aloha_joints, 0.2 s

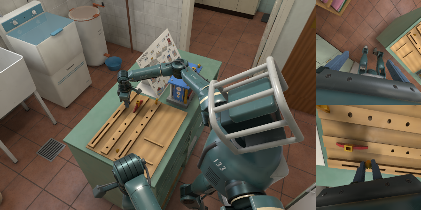R joints 77 70 -87 71 -92 80 12, 470 -523 101, 0 0 -100, 17 99 0, 19. L joints 132 38 -102 102 -55 97 -116, 391 145 400, 0 0 -100, 0 -100 0, 110. Torso joints 435. Base. Camera 331 391 1108, -3 -66 -75, -100 5 -1
[2.307, 0.656, -1.785, 1.789, -0.957, 1.692, -2.033, 1.00, 1.339, 1.214, -1.512, 1.246, -1.598, 1.393, 0.204, 0.17, 0.435, 0.000, 0.000, 0.000]

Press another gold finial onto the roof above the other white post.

[2.307, 0.656, -1.785, 1.789, -0.957, 1.692, -2.032, 1.00, 1.358, 1.273, -1.498, 1.284, -1.595, 1.426, 0.017, 0.08, 0.435, 0.000, 0.000, 0.000]
